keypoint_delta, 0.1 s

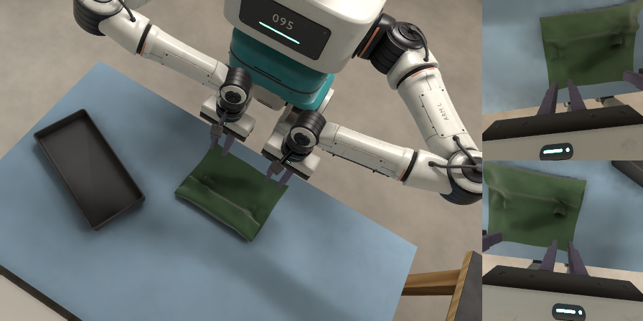R 45 858 388, -7 99 -12, -86 0 52, 26. L 196 858 297, -7 99 -11, -85 0 52, 26. Base. Camera 906, 11 92 38, 99 -12 0

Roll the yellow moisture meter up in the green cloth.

R500520505516502525516502525 L504519502516502525516502525 B500500500
